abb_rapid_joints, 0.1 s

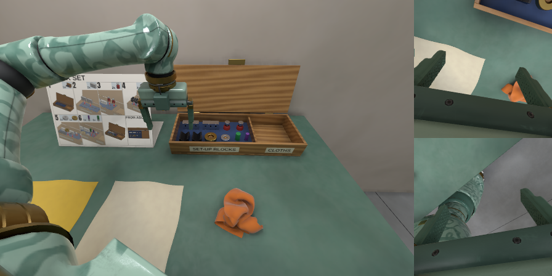R joints 141 74 -102 139 162 -124 110, 298 -285 1107, 0 0 -100, 0 -100 0, 110. L joints 119 61 -96 116 145 -120 123, 425 286 1069, -1 1 -100, 46 -89 -2, 110. Torso joints 303. Base. Head 26 43. Camera 155 36 1344, 66 32 -68, 43 -90 0
T_ROB_R: MoveAbsJ [140.6,73.9,-102.1,139.3,162.4,-123.9,109.9], vmax, fine, tool0;
T_ROB_R: g_MoveTo 110.0;
T_ROB_L: MoveAbsJ [119.2,61.3,-96.5,116.3,144.6,-119.7,123.3], vmax, fine, tool0;
T_ROB_L: g_MoveTo 109.6;
Set_torso [302.8];
Set_base [0.0,0.0,0.0];
Set_head [25.7,43.0];

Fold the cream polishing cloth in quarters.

T_ROB_R: MoveAbsJ [140.7,73.9,-102.0,139.5,162.5,-123.9,110.1], vmax, fine, tool0;
T_ROB_L: MoveAbsJ [119.3,61.5,-96.4,116.5,144.6,-119.7,123.3], vmax, fine, tool0;
Set_base [-37.3,26.2,4.4];
Set_head [25.6,42.9];
